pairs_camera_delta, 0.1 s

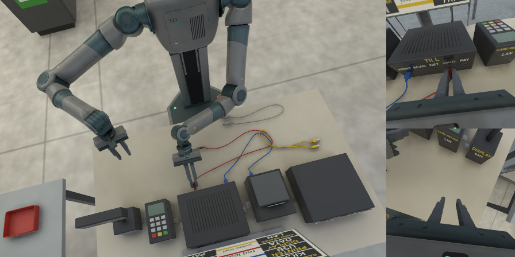R -322 122 1082, 14 57 81, -89 43 -15, 36. L 5 264 1098, 23 94 25, -97 24 0, 11. Base. Camera 2010, -10 -40 -91

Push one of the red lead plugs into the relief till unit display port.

R: position x=+0 y=+0 z=+0 | L: position x=+0 y=+1 z=+0 grip=-10 | base forward=+0 left=+0 turn_left=+0.0
